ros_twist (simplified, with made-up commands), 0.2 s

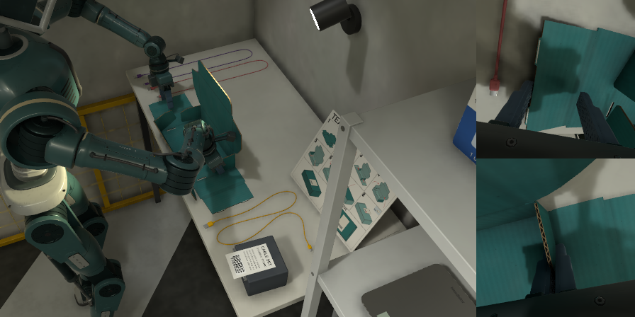R 505 -112 837, 33 2 -94, 5 -100 0, 2. L 450 254 848, 3 -26 -97, 6 -96 26, 57. Base. Camera 124 -1141 2072, 27 62 -73, 92 -40 0

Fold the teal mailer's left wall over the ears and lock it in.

right_twist: {linear: {x: 0.000, y: 0.000, z: 0.000}, angular: {x: 0.00, y: 0.00, z: 0.00}}
right_gripper: {position: 0.004}
left_twist: {linear: {x: 0.005, y: -0.043, z: 0.045}, angular: {x: 0.00, y: 0.00, z: 0.00}}
left_gripper: {position: 0.052}
cmd_vel: {linear: {x: 0.000, y: 0.001}, angular: {z: 0.00}}
